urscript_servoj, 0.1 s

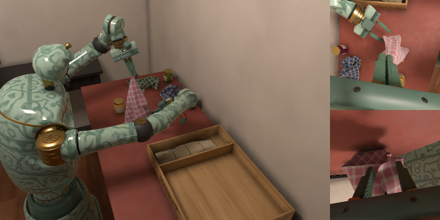R joints 105 9 -92 43 -94 141 18, 535 -39 97, -70 39 -60, -50 -87 1, 41. L joints 126 14 -60 91 153 -138 -140, 476 10 329, 24 -24 -94, -96 6 -26, 2. Torso joints 197. Base. Camera 239 -1020 906, 28 75 -60, 93 -35 -1
servoj([1.8263, 0.1505, -1.6069, 0.7533, -1.6372, 2.4658, 0.3171]) # right
rq_move(160) # right
servoj([2.2007, 0.2530, -1.0397, 1.5817, 2.6676, -2.4062, -2.4456]) # left
rq_move(250) # left
set_torso([0.197])
set_base([0.000, 0.000, 0.0000])

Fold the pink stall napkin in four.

servoj([1.8242, 0.1543, -1.5997, 0.7654, -1.6342, 2.4576, 0.3320]) # right
rq_move(167) # right
rq_move(248) # left
